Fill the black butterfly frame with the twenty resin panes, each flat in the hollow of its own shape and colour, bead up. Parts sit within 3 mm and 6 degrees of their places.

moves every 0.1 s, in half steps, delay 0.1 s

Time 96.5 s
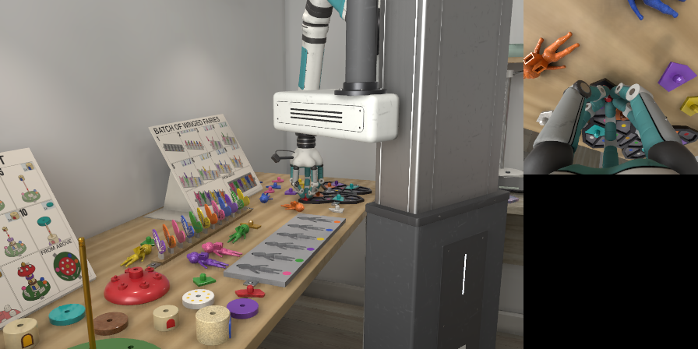C512 R535592622500600500573500568011t500484645i512495646m507509644r492510645l484494645e545435584

R486452485
R463456465500498500500t500499500i503499500m502503501r498503501l500500501
R438452444500496500500t500499501i505499500m503505502r498504501
R418438428500496500500t500499501m503505502l499500501
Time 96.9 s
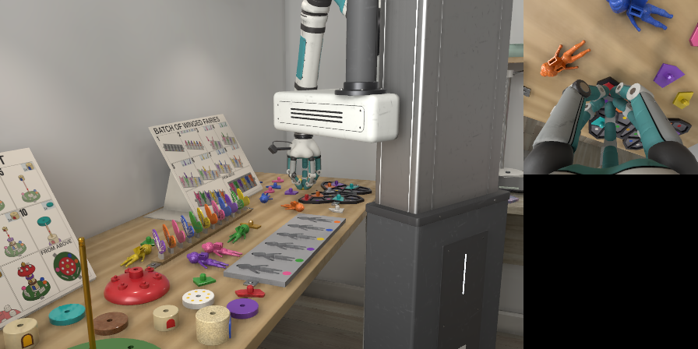C512 R531583618500600500573500569013t500483645i513495646m507510644r491511645l483494645e543427579

R410434420500496500500t500499501m503504502r499503501
R410438418500496500500i502500501
R412458420498496500500
R412482420498496500500
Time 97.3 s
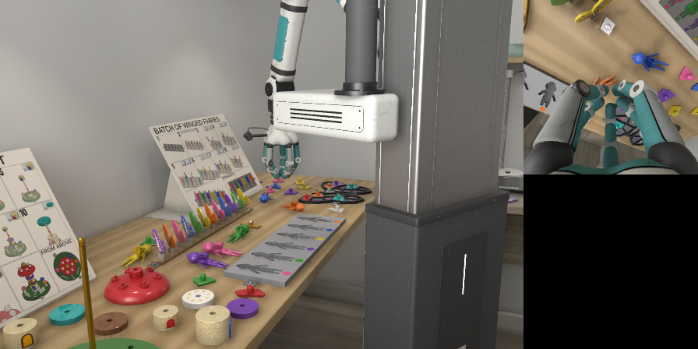C512 R511570602500600501571499571020t500481647i517494646m510515646r489515646l483494646e534415563

R410496420498496502500
R410500418498496502500
R410500418498496500500
R410500420498494500500
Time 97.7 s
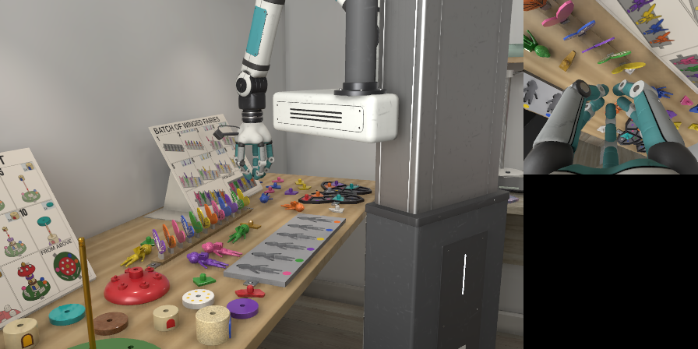C512 R489567582500600501568499573021t500481647i518494647m511515647r489515647l482494646e520413549

R410498420
R410498420498496502500
R410498420498496502500
R410500418498496502500
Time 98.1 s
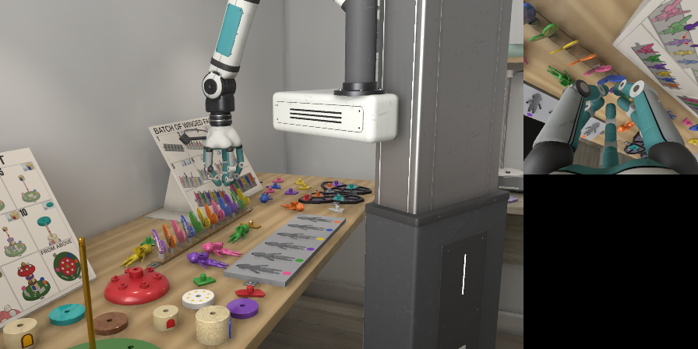C512 R470567566501600500566499575021t500481647i518494647m511515647r489515647l482494646e512415541

R410510418498494502500
R410524420
R410544420498496500500
R412560420498496500500
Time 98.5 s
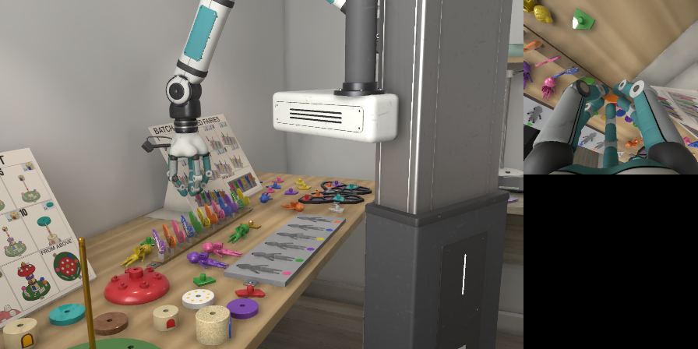C512 R450570548500600500563500578021t500481647i518494647m511515647r489515647l482494646e501421531

R422558428500496502500
R435542441500496502500
R456526459
R474516477
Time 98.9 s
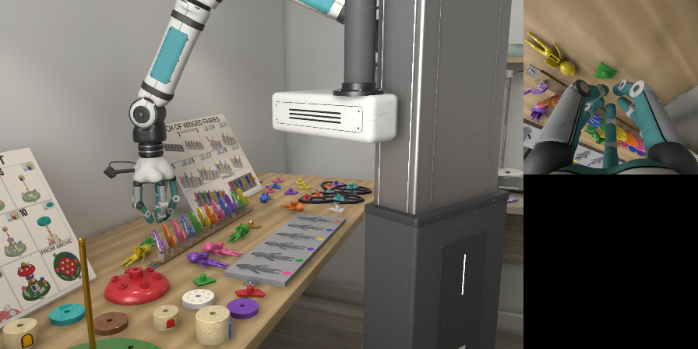C512 R432582533501600500561499580021t500481647i518494647m511515647r489515647l482494646e489435523

R488508491
hold
R502498500
hold
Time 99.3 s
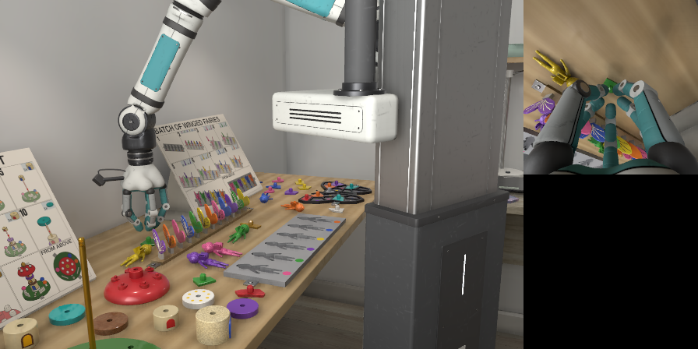C512 R428585530501600500560500580021t500481647i518494647m511515647r489515647l482494646e486438521

hold
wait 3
R504496501
hold
R502498500
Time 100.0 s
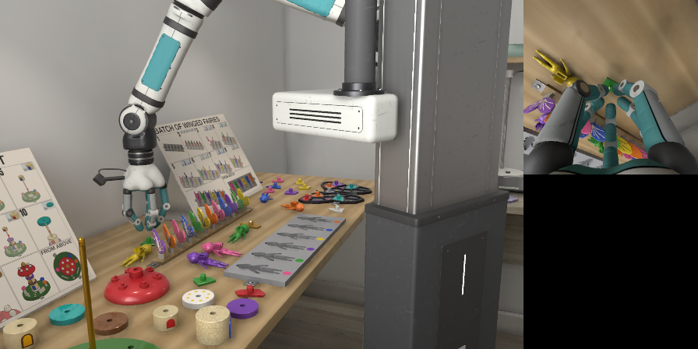C512 R428584530500600500560500580021t500481647i518494647m511515647r489515647l482494646e487438522

hold
R502498500
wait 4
R505512503500496500500
R507528505
R505532503500498502500
R504528499t500502500i498501500m499499500r501498500l500501501
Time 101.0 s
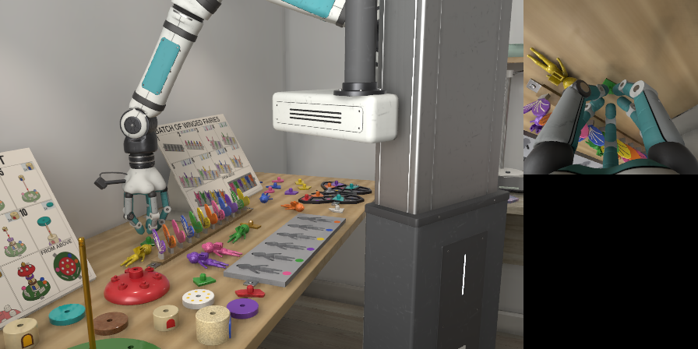C512 R429588530500600500559500581021t500481647i518494647m511515647r489515647l482494646e485440522

R504520499t500505500i495502500m497496500r503496500l503502501
R504512499t500505500i495502500l504502500
Rt500505500i494502500m497496500r503496500l505502500
R502500500t500501500i497501500
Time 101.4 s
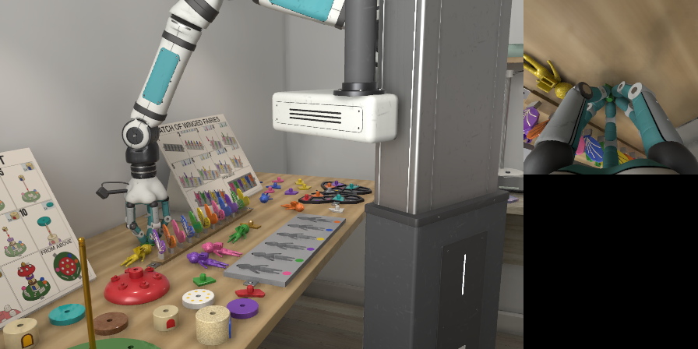C512 R429593530500600500559500581013t500486647i514496647m509512647r491512647l485496647e484444522

Rt500505497i492502495m496494496r505493495l507502496
Rl507502495
R504498501
R510474508t500505497m496495496l507502496
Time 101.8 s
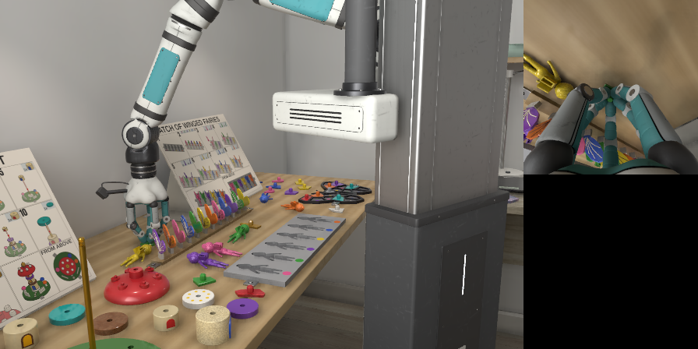C512 R429593530500600500559500581009t500487646i512496646m507510646r493510646l487496646e484444522

R519450518t500506497i493502496m495494496r504494496l508502496
R536444541t500507496i492503495m494493495r505493495l509502495
R555448561500502500500i491503495m494492494r505492495l510503494
R569442579500504498500t500508495i490503494m493491493r506491494l511503493
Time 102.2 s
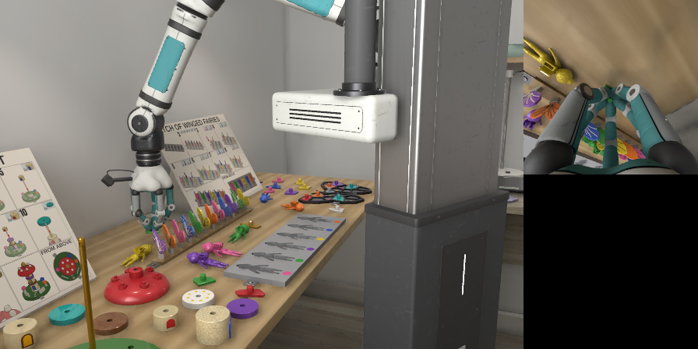C512 R433585535499600500559500581009t500487646i511496646m507509645r493510646l487496646e488436525

R577436585500504498500t500509495i489504493m492490492r507490493l512503492
R582450588t500510495i488504493m492489492r507489493l513503492
R584470588500502500500t500510494i487504492m491489491r508488492l514504491
R585486585500504500500t500511493i486504491m490488490r508488491l515504490
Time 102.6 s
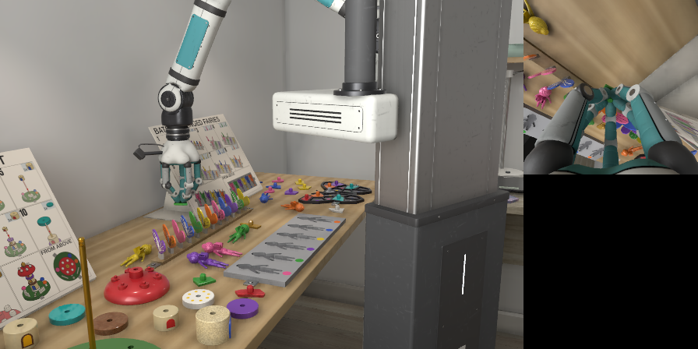C512 R449573553499600500561501580008t500488646i511497645m507509645r493510645l488496645e500423535

R585494583t500512492i485505490m490487489r509487490l516504489
R587498583502504498500t500513492i484505489m489486488r510486489l517505489
R588498582i483505489m489485488r510485489l518505488
R590500578502504500500t500514491i482506488m488484487r511484488l519505487
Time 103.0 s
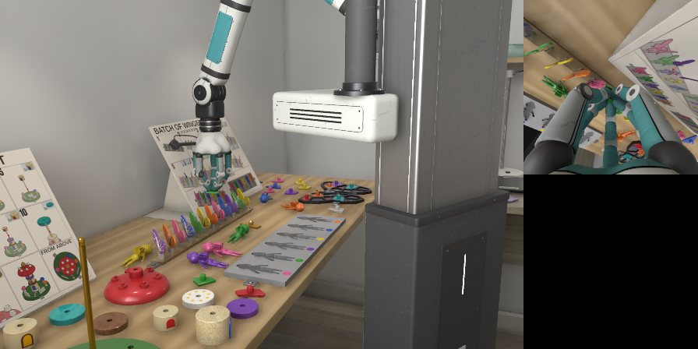C512 R468571572499600499563501578007t500488645i511497645m507509645r493510645l488496645e510419546

R590500578
R592498578502502500500t500515491i482506487m487484486r511484487l520506487
R593498575500504498500
R595498573500504498500
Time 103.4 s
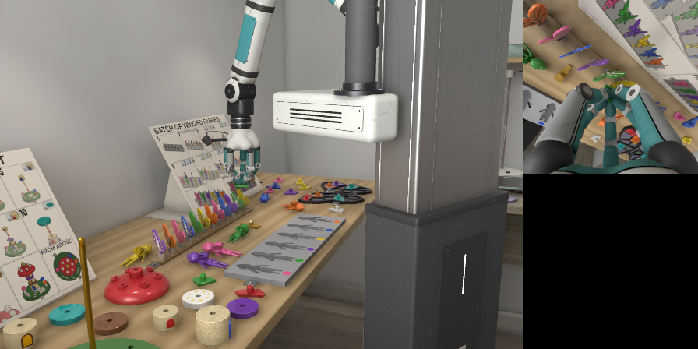C512 R487571590499600500564501577007t500488645i511497645m507509645r493510645l488496645e520418556

R594498571
R596498570502504500500
R598500570
R599500568502502500500
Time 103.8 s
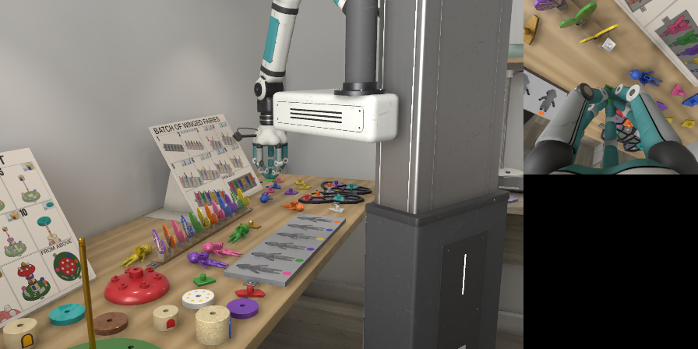C512 R508571606499600499567501575007t500488645i511497645m506509645r493510645l488497645e533418566

R599498566502504498500
R599498566
R601500563500502500500
R602508561500504500500
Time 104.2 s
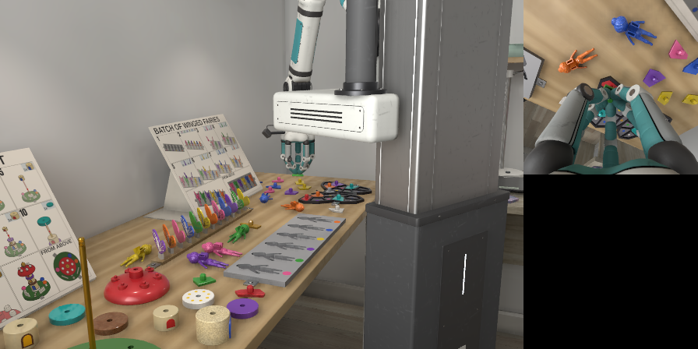C512 R530571621500600500568501573007t500488645i511497645m506509645r493510645l488497645e545420573

R604520560
R604542558502504498500
R603558555
R591552547502502500500
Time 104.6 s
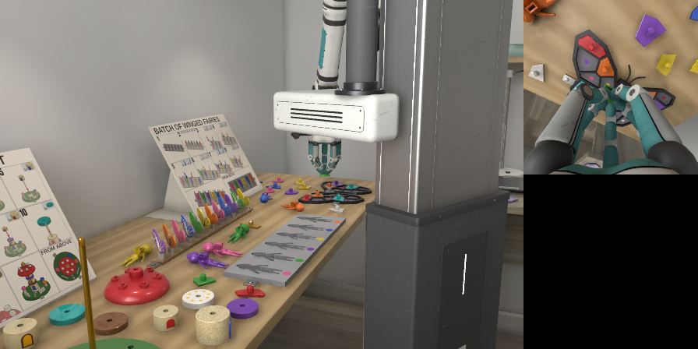C512 R553577634499600499570501571007t500488645i511497645m506509645r493510645l488497645e558427581

R574538537502502500500t500515490i482505488r511484488l520505486
R548530524
R527526512
R511520504
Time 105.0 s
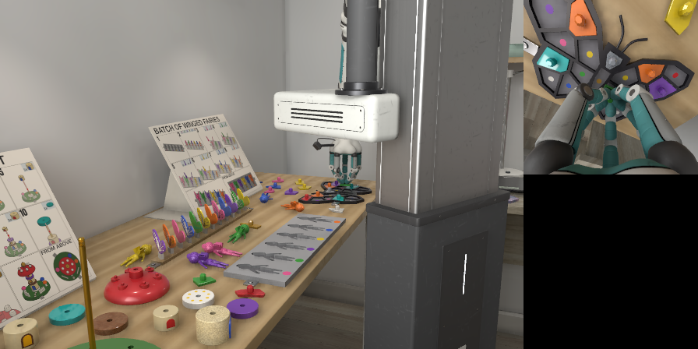C512 R570587643499600499571501570007t500488645i511497645m506509645r493510645l488497645e568438588

R502514500
R500506498
hold
hold
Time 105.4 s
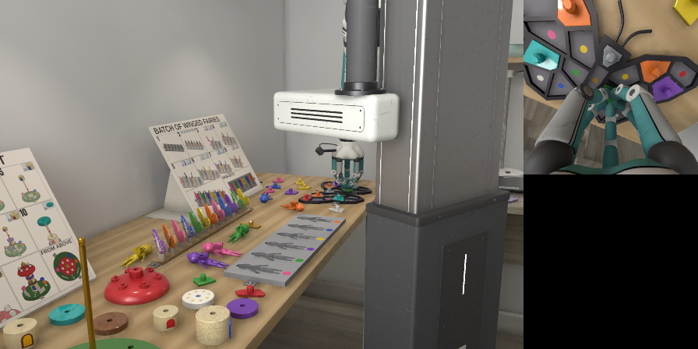C512 R571590644500600500571500570007t500488645i511497645m507509645r493510645l488497645e569441590

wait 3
R497498497i483505489m486483485
hold
R500498498
hold
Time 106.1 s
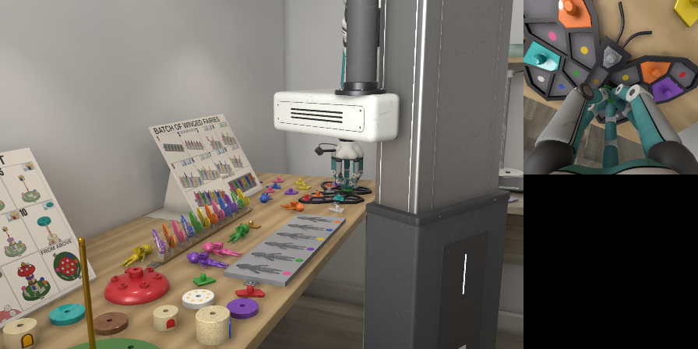C512 R571590643500600500571500570007t500488645i511497645m506509645r493510645l488497645e569441590

hold
R500498498500506500500
R500500498500508500500t500512493i487504492m489487489r508488492l516504490
R500504498500506500500t500504498i495501498m496495497r503496498l506501497
R500506498t500499500i501500500m500501500r500501500l499500500
hold
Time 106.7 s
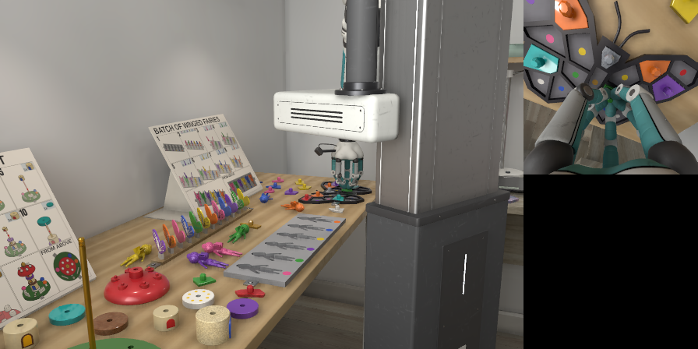C512 R571591643500600500574500567008t500488645i511497645m507509645r493510646l488496645e569441590

Rm500500499r500500499
Rt500499500i501499500m501500499r500500499l500500499
Rt500498500i502499500m501501499r499500499l499499499
Rt500497500
